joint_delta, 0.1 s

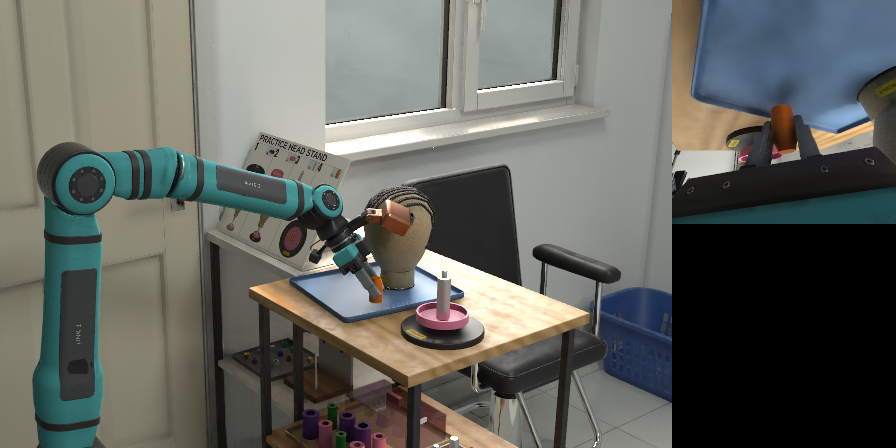R joints -4 0 109 -34 50 64, 738 -44 50, 43 -40 -81, 67 74 0, 29. Camera -308 -1720 817, 47 83 -30, 87 -49 0

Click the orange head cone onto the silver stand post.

R552484462571500349471
